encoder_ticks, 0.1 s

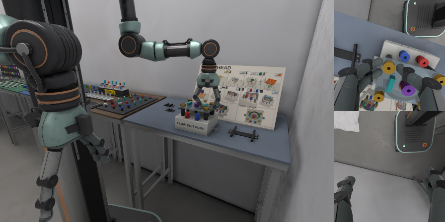R joints -44 19 125 13 -80 -79, 182 -290 137, 0 0 -100, 0 100 0, 126, tips 0 -75 146, 12 74 147, -12 74 147. L joints -2 -2 94 -2 -92 -4, 406 223 122, 0 0 -100, -100 7 0, 24, tips 0 21 146, 12 -20 146, -12 -20 147. Torso joints 945. Base. Camera 412 -512 374, -22 91 -35, 97 23 -2
1546,2260,3474,2201,1137,1147,126,0,-75,146,12,74,147,-12,74,147,2027,2020,3120,2022,996,2003,24,0,21,146,12,-20,146,-12,-20,147,945,0,0,2048

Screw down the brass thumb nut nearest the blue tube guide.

1547,2260,3474,2201,1137,1147,126,0,-75,146,12,74,147,-12,74,147,2026,2018,3122,2020,996,2316,26,0,22,146,12,-21,146,-12,-21,147,945,0,0,2048
